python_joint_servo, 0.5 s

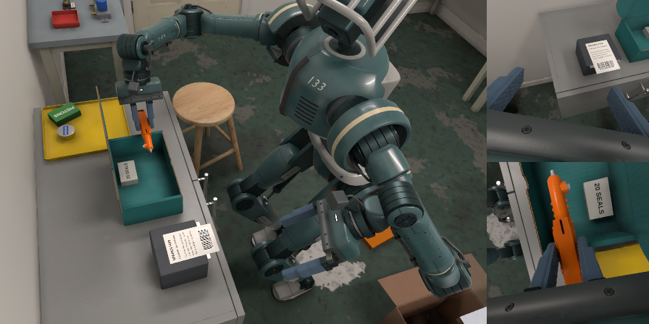R joints 78 36 -68 90 -87 90 -38, 506 -110 121, 0 34 -94, 100 1 0, 25. L joints -28 60 76 136 -86 90 -4, 325 399 258, 74 -20 -64, -37 -91 -15, 110. Torso joints 311. Base. Camera 590 692 906, -29 -59 -76, -94 33 11
right.servo_j([1.367, 0.624, -1.179, 1.572, -1.523, 1.564, -0.658])
right.gripper.move(0.025)
left.servo_j([-0.486, 1.039, 1.332, 2.378, -1.492, 1.564, -0.078])
left.gripper.move(0.110)
torso.move(0.311)
base.move(0.000, 0.000, 0.000)

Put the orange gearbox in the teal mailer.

right.servo_j([1.329, 0.415, -1.252, 1.513, -1.636, 1.468, -0.519])
right.gripper.move(0.023)
left.servo_j([-0.486, 1.039, 1.331, 2.380, -1.493, 1.563, -0.078])
